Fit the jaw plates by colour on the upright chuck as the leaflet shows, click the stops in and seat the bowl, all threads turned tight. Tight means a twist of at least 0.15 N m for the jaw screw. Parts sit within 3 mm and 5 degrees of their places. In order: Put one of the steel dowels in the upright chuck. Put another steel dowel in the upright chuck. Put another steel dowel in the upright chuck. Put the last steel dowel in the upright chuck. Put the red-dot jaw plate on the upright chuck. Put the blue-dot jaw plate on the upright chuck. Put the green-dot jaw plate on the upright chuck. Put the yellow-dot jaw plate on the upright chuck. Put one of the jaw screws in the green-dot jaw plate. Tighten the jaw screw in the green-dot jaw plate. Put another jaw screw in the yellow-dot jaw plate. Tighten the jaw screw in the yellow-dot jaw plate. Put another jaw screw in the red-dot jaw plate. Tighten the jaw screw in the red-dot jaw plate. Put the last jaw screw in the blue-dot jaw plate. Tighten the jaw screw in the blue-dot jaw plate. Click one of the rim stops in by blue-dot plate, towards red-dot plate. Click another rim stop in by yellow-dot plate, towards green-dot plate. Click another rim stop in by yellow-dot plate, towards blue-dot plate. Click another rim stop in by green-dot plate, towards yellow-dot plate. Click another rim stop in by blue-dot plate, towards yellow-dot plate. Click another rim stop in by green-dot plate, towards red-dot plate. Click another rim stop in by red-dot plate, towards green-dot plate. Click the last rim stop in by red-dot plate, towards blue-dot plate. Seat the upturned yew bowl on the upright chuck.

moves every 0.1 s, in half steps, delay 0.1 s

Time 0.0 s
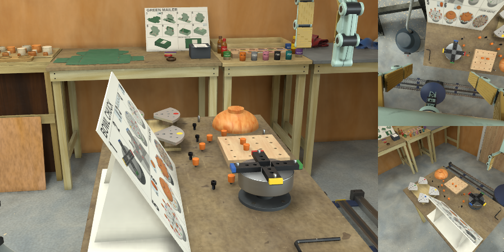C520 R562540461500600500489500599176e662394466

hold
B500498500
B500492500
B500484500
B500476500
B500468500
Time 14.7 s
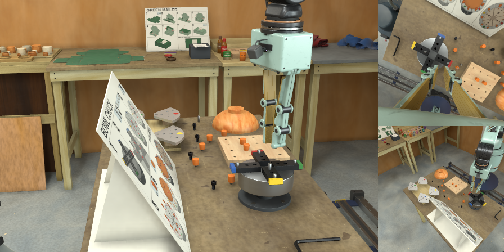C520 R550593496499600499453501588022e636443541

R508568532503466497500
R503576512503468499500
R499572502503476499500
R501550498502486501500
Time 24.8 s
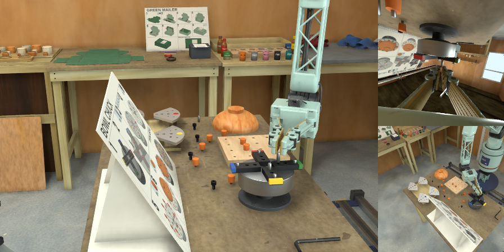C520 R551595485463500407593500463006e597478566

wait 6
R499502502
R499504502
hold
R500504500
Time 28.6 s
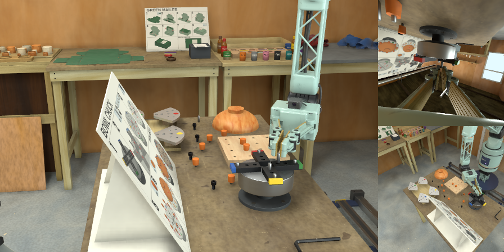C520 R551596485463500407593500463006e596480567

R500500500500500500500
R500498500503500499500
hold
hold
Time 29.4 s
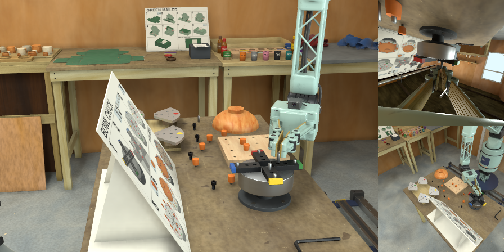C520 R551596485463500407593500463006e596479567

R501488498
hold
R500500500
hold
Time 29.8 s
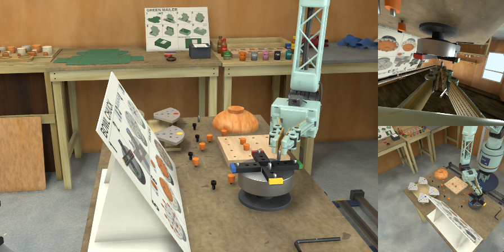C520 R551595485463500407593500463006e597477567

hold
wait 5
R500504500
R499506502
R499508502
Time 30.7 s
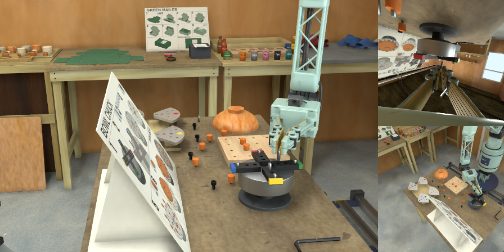C520 R551595485463500407593500463006e597478567

R500508500
R500510500
R500510500
R500510500
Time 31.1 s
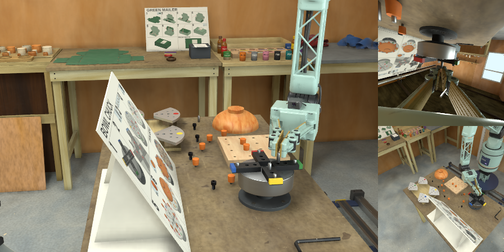C520 R551597485463500407593500463006e596480567

R500514500501500498500
R500500500501500498500
hold
hold
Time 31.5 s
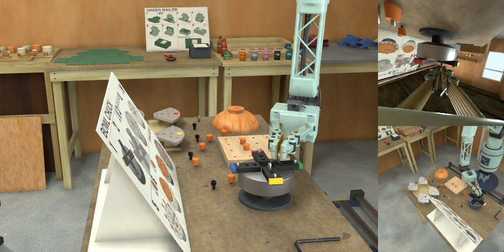C520 R551597485463499407593499463006e595481566

hold
hold
hold
R500492500
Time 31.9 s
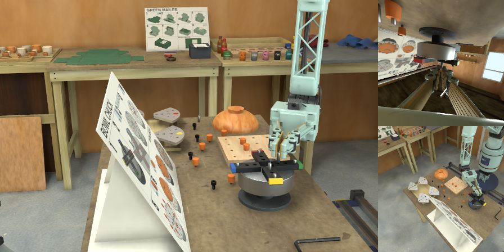C520 R551597485463500407593499463006e596480567

R500486500
R501488498
hold
hold
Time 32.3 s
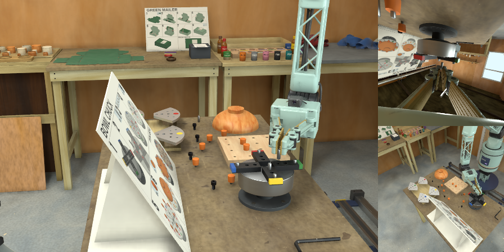C520 R551595485463500407593499463006e597478567

hold
hold
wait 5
R499502502
R499506502
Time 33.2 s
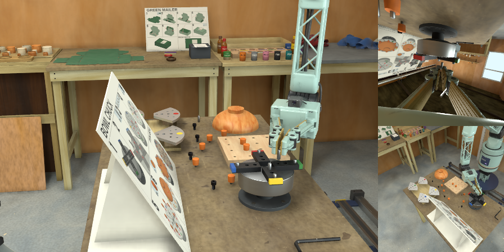C520 R551595485463499407593499463006e597478567

R499508502
R500510500
R500510500
R500512500
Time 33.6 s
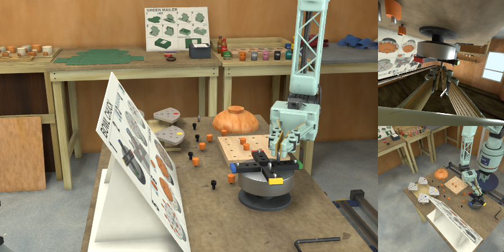C520 R551597485463499407593499463006e596480567

R500510500501500498500
R500514500
R500500500500500500500
R500500500502500501500
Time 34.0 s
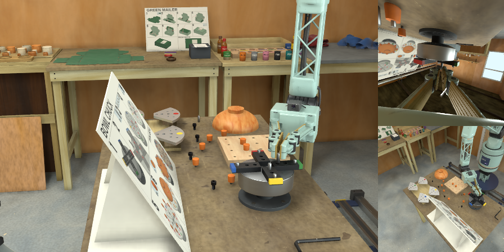C520 R551598485463499407593499463007e595481567

hold
hold
hold
hold
R500492500
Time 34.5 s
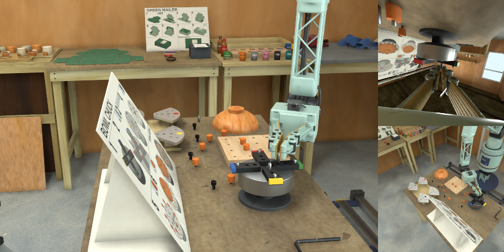C520 R551598485463499407593500463006e595481567

R501484498
R501486498
hold
hold
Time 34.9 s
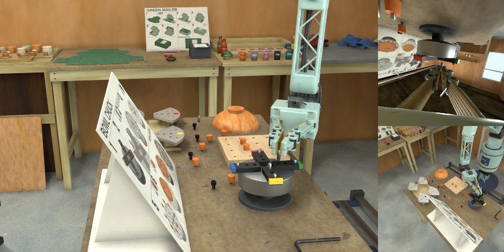C520 R551595485463500407593500463006e597479567

hold
hold
hold
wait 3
R500504500497506503500
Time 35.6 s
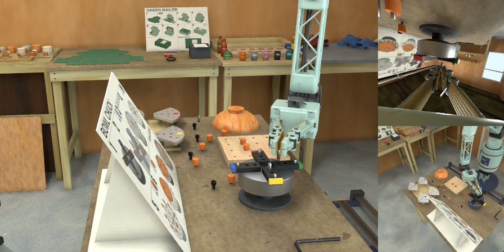C520 R551595485463499407593500463006e597479567

R499506497491512505500
R500508496489516506500
R501506494489514504500
R502504496494510504500
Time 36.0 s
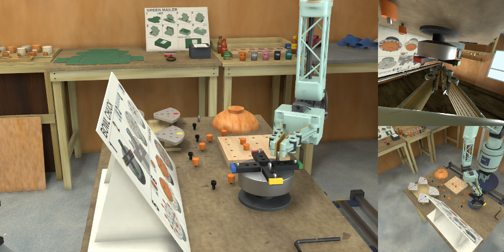C520 R551596485457494410590500457006e595483563

hold
hold
hold
hold
R500504500
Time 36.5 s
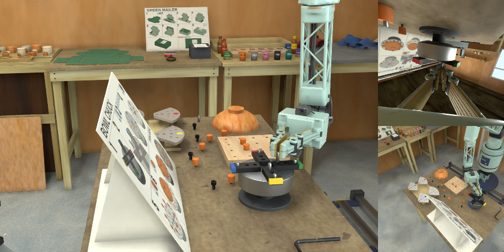C520 R551597484454492412589501454006e594486560

R500508500
R499510502
R500508500
R500508500
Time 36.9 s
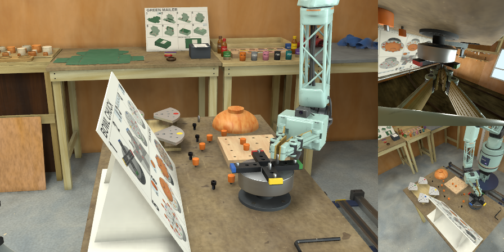C520 R551598485454492412589501454006e593487560

R500510500
R500508500
R500506500
hold
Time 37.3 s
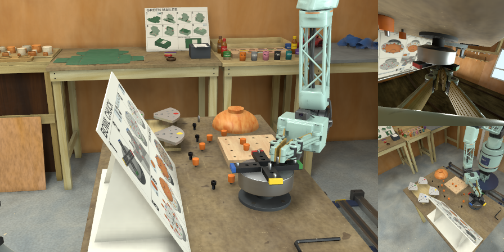C520 R551600485454492412589501454006e593488560

hold
hold
R500500500500500500510
hold
hold
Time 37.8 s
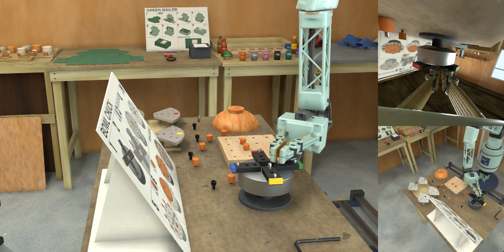C520 R551600485454492412589501454008e592489560

hold
R499490502
R499472502
R497464512503500499500
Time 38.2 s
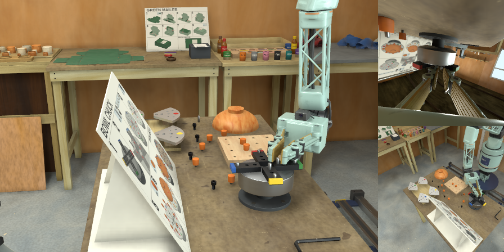C520 R551600485454492412589501454017e593488560

R491474529506498496500
R484490554512496492500
R476500577518494490500
R471504594525494487505
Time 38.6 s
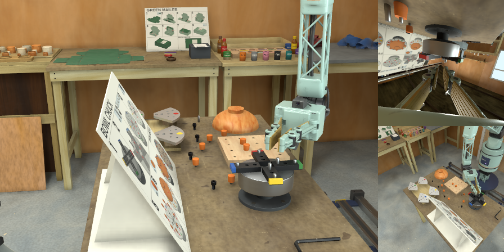C520 R549595490455497411589500455017e596480567

R466508605531492485500
R466506610536492483500
R465510612539492482500
R466506610540492483500
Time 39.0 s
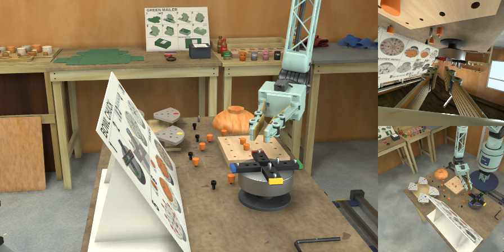C520 R543596511459516410591500459022e602467588

R464508609543492482500
R465506603543492482500
R466506601542494484500
R465508598544494485500
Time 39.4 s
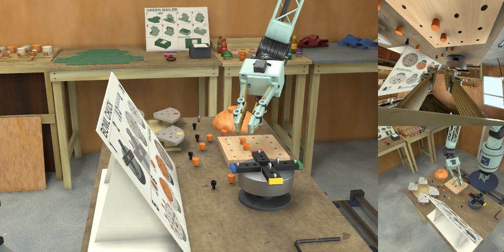C520 R536598533469543415594500465022e612455601

R466506594543494487500
R464506594543494487500
R466508594543494487500
R465510592545494487500
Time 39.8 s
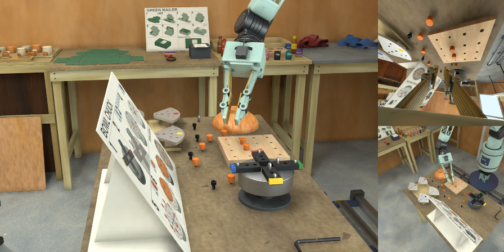C520 R529599553478566429596499470022e618449606

R468510591544494489500
R467510593544494489500
R465512596543494491500
R465514598543494491500
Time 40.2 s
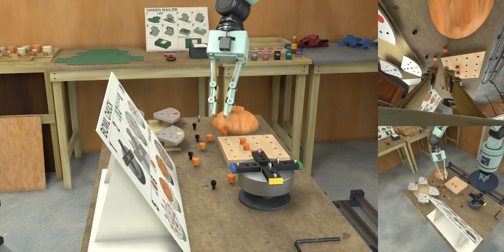C520 R522601573487585449597499475022e618448607

R464514600543492491500
R463516602543492491500
R465518603543494491500
R467518597540494494500
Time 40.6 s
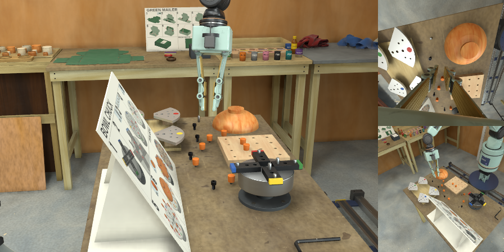C520 R514603595495596473598499481022e613453607

R472518582535494496500
R482524560528496497500
R489534534521498498500
R495536515513498499500
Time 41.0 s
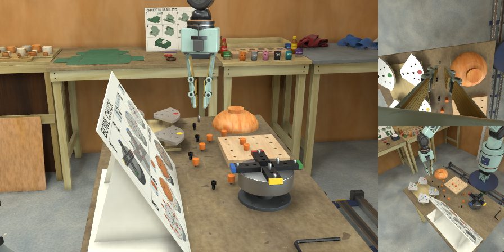C520 R508607613500600494599499484022e608460607

R499528502509498500500
R502518495
hold
hold
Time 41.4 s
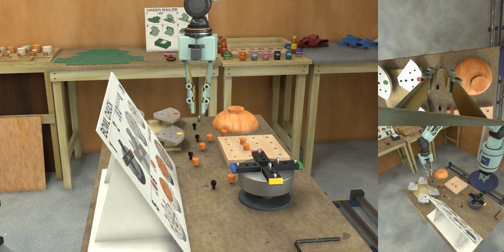C520 R507612615500600499599500485022e605463606

hold
R501510498
R502520496
R502524496
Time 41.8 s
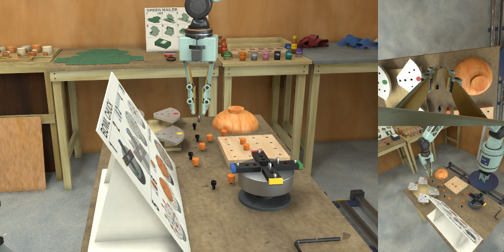C520 R507613615500600500599500485022e605463605

R503518499
R502510501
R500506500
R500504500
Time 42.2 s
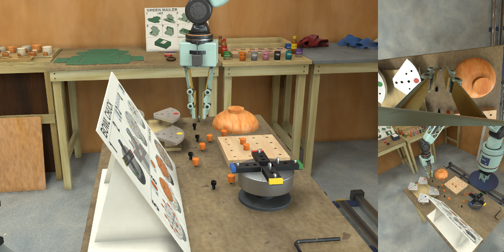C520 R507617614500600500599500485022e604465605

R500502500500500500478
hold
hold
hold
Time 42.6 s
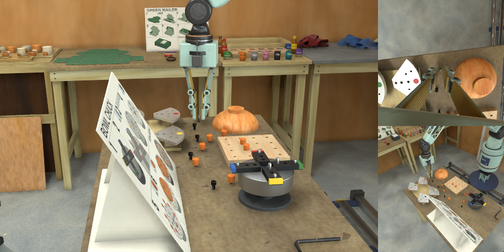C520 R507617614500600500599500485010e604465605

hold
hold
R501490498
R501470498
R503450488
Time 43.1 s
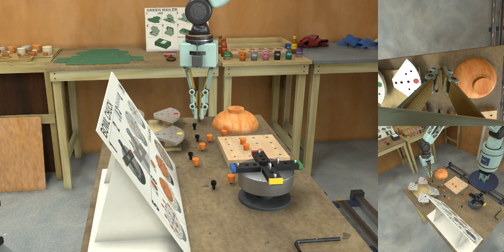C520 R507617614500600500599500485007e604465605

R506440472
R510446448
R515462423
R519478403
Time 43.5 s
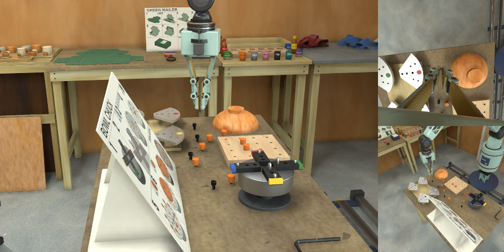C520 R509606609499600500599501485007e609458602

R522486393
R524488388
R524488388
R522490387
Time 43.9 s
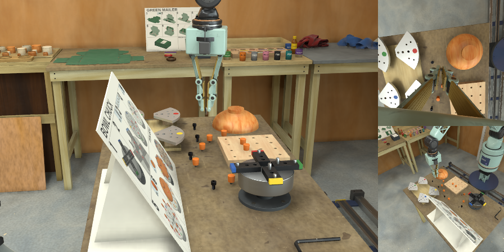C520 R513602588499600501599501485007e613453590

R521490389
R522490387
R523488390
R523488390
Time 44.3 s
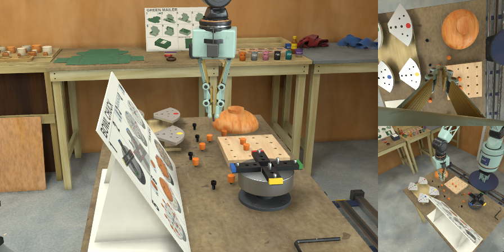C520 R518600565500600501599501485007e616451577

R521488389
R522490387
R522492387
R524490388
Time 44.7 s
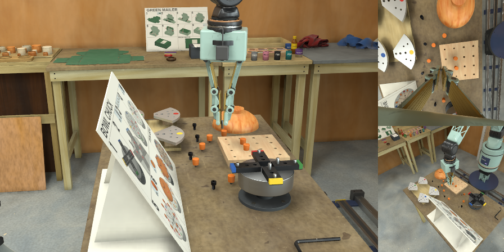C520 R523597542500600501599500485007e620450565

R524490388
R523490390
R521490389
R522490387
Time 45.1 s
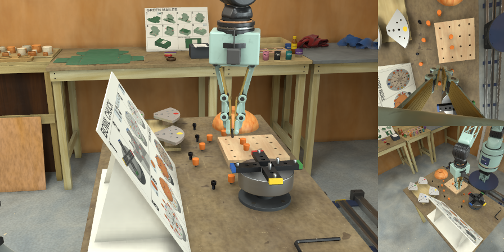C520 R528595519500600501599500485007e623450553

R524490388
R522490392
R522490398
R517492409
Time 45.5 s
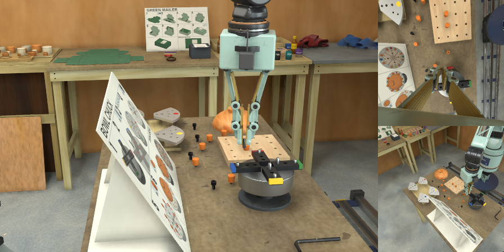C520 R533593496500600501599500485007e626452541

R515494428
R510500449
R505510474
R500514489
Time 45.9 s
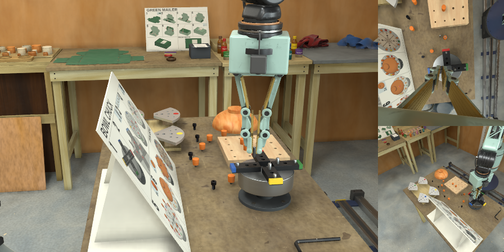C520 R536592480500600501599500485007e628455532

R501508498
hold
hold
hold
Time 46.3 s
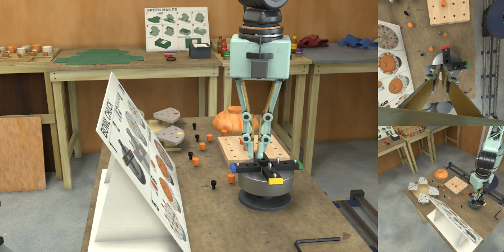C520 R536594479500600500599500485007e627456532

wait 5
R501502498
R500504496
R500506496
R499506497
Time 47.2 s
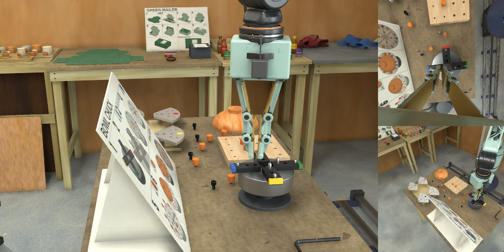C520 R536594479500600500599500485007e627456532

R500508500
R500510500
R500512500
R500512500
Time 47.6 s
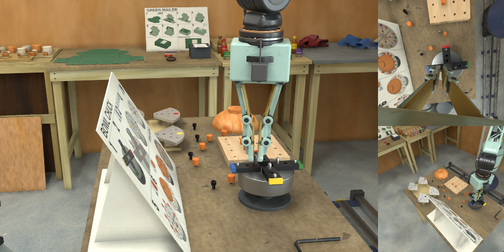C520 R536595479500600500599500485007e627457531

R501514498
R501512498
R501510498
hold
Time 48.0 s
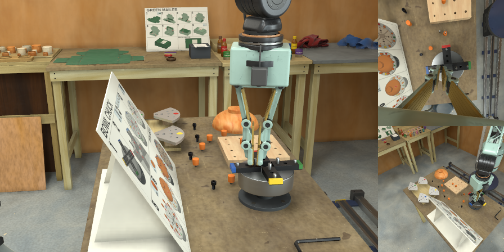C520 R536598479500600500599500485007e626457531

hold
R500502500
R500500500500500500511
hold
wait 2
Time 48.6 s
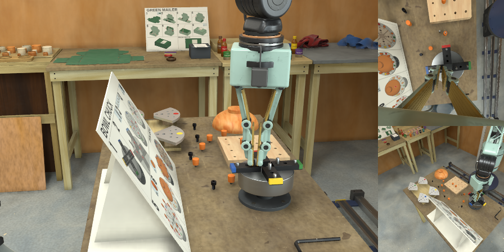C520 R536598478500600500599500485011e626457531

hold
hold
R500496500
R499482502500498500500
R500466504500494500500
